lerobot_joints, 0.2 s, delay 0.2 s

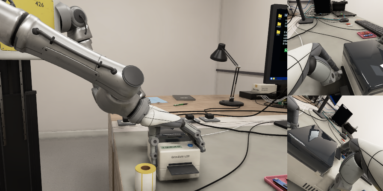R joints 73 27 -94 62 -126 11 -145, 732 43 813, 25 17 -95, 66 69 29, 104, tips 8 -12 132, 24 119 132, 5 113 134, -13 115 131. L joints 12 17 -34 99 -18 -69 104, 641 167 784, 41 -37 -84, -66 -75 1, 0, tips 17 -40 135, 17 -61 136, 7 -49 68, -11 -47 60. Torso joints 758. Camera 980 -477 1063, -56 82 -16, 82 57 1
{"right_j1.pos": 73.2, "right_j2.pos": 27.3, "right_j3.pos": -93.8, "right_j4.pos": 62.2, "right_j5.pos": -126.0, "right_j6.pos": 10.7, "right_j7.pos": -145.0, "right_grip.pos": 100, "right_thumb_x.pos": 8.5, "right_thumb_y.pos": -12.3, "right_thumb_z.pos": 132.0, "right_index_x.pos": 23.6, "right_index_y.pos": 118.7, "right_index_z.pos": 131.9, "right_middle_x.pos": 5.4, "right_middle_y.pos": 113.2, "right_middle_z.pos": 134.4, "right_ring_x.pos": -12.6, "right_ring_y.pos": 115.4, "right_ring_z.pos": 130.7, "left_j1.pos": 12.3, "left_j2.pos": 16.6, "left_j3.pos": -34.3, "left_j4.pos": 98.8, "left_j5.pos": -17.7, "left_j6.pos": -69.4, "left_j7.pos": 104.1, "left_grip.pos": 0, "left_thumb_x.pos": 16.7, "left_thumb_y.pos": -39.6, "left_thumb_z.pos": 134.7, "left_index_x.pos": 17.4, "left_index_y.pos": -61.0, "left_index_z.pos": 136.3, "left_middle_x.pos": 7.0, "left_middle_y.pos": -48.5, "left_middle_z.pos": 67.5, "left_ring_x.pos": -11.2, "left_ring_y.pos": -46.5, "left_ring_z.pos": 60.2, "t1.pos": 758.4}

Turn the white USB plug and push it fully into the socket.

{"right_j1.pos": 73.6, "right_j2.pos": 27.2, "right_j3.pos": -94.7, "right_j4.pos": 61.9, "right_j5.pos": -125.4, "right_j6.pos": 10.1, "right_j7.pos": -145.0, "right_grip.pos": 100, "right_thumb_x.pos": 8.5, "right_thumb_y.pos": -13.2, "right_thumb_z.pos": 132.0, "right_index_x.pos": 23.4, "right_index_y.pos": 120.4, "right_index_z.pos": 130.9, "right_middle_x.pos": 5.3, "right_middle_y.pos": 115.1, "right_middle_z.pos": 133.8, "right_ring_x.pos": -12.6, "right_ring_y.pos": 117.3, "right_ring_z.pos": 129.6, "left_j1.pos": 12.3, "left_j2.pos": 16.6, "left_j3.pos": -34.2, "left_j4.pos": 98.9, "left_j5.pos": -17.5, "left_j6.pos": -69.5, "left_j7.pos": 104.1, "left_grip.pos": 1, "left_thumb_x.pos": 16.7, "left_thumb_y.pos": -38.7, "left_thumb_z.pos": 134.7, "left_index_x.pos": 17.5, "left_index_y.pos": -62.5, "left_index_z.pos": 136.0, "left_middle_x.pos": 7.0, "left_middle_y.pos": -48.4, "left_middle_z.pos": 67.5, "left_ring_x.pos": -11.3, "left_ring_y.pos": -46.5, "left_ring_z.pos": 60.3, "t1.pos": 758.4}
